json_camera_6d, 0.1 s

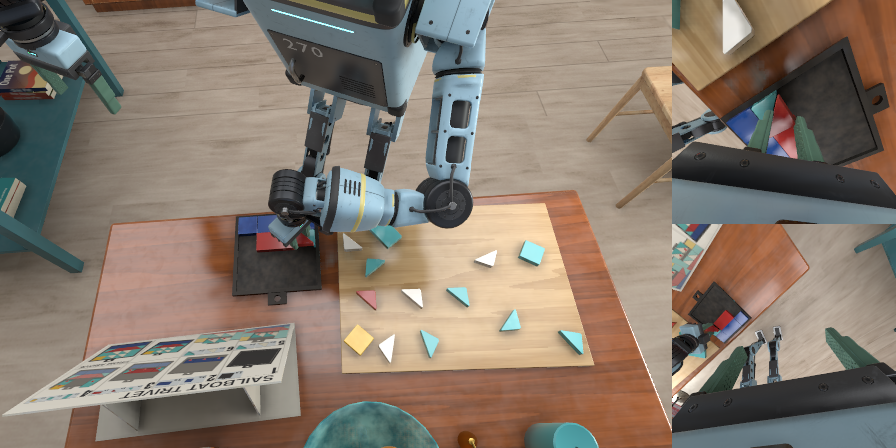R -438 -225 698, 3 45 89, -91 -35 21, 110. L -87 35 958, 3 45 89, -66 68 -33, 30. Camera 918, -2 -45 -89
{"right": {"position": [-0.438, -0.225, 0.698], "rotation": [-0.408, 0.818, -0.405, -0.913, -0.353, 0.205], "gripper": 0.110}, "left": {"position": [-0.087, 0.035, 0.958], "rotation": [0.754, 0.575, -0.318, -0.656, 0.680, -0.326], "gripper": 0.030}}

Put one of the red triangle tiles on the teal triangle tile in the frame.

{"right": {"position": [-0.438, -0.225, 0.698], "rotation": [-0.408, 0.818, -0.405, -0.912, -0.354, 0.206], "gripper": 0.110}, "left": {"position": [-0.087, 0.035, 0.959], "rotation": [0.754, 0.574, -0.321, -0.657, 0.679, -0.329], "gripper": 0.026}}
